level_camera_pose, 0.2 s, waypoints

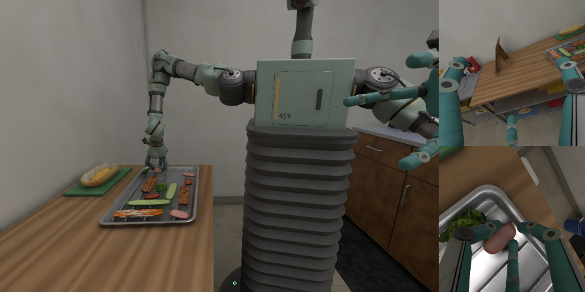R -301 360 1002, -11 89 44, 90 -10 43, 30, tips 0 -27 147, 16 9 147, -20 14 148. L 254 22 320, -96 27 -5, -9 -12 99, 142, tips 0 82 147, 71 -41 147, -71 -41 147. Base. Camera 389, 0 24 97, 100 -1 0
R425590501489589544590490543030t500500500i500500500m500500500 L564506330404527495491488599142t500500500i500500500m500500500 B500500500

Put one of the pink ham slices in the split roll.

R425590501489589544590490543016t500505498i501500498m501496498 L563506330404527495491488599142
